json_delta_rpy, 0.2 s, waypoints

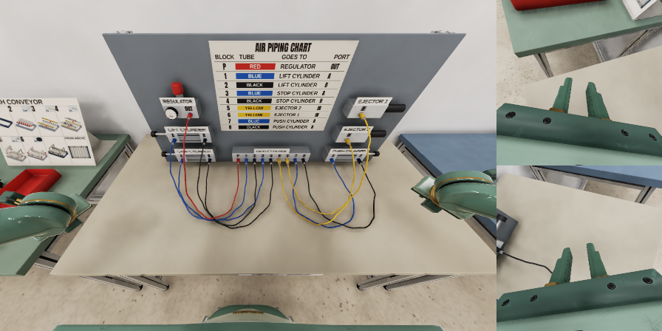R 412 -559 945, 38 -55 -74, -83 -56 -1, 26. L 360 526 926, 33 59 -74, 87 -49 -1, 25. Base. Head 0 47. Camera 141 0 1386, 68 0 -73, 0 -100 0

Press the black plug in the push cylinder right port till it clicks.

{"right": {"position": {"x": 29.3, "y": 10.3, "z": -0.4}, "rotation": {"roll": 0.0, "pitch": -0.5, "yaw": 8.0}}, "left": {"position": {"x": 2.3, "y": 0.0, "z": 3.6}}, "base": {"forward": 0.1, "left": 0.0, "turn_left": 0.0}}
